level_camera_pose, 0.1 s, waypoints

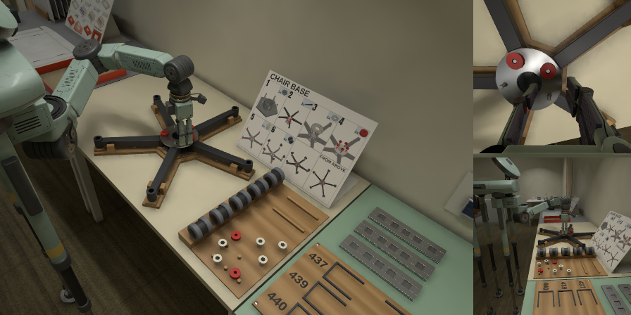R -143 735 950, 0 100 0, 43 0 -90, 51. Base. Camera 828, 4 66 75, 100 -6 0
R464684487500600500543500410051 B500500500

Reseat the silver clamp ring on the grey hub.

R464688488
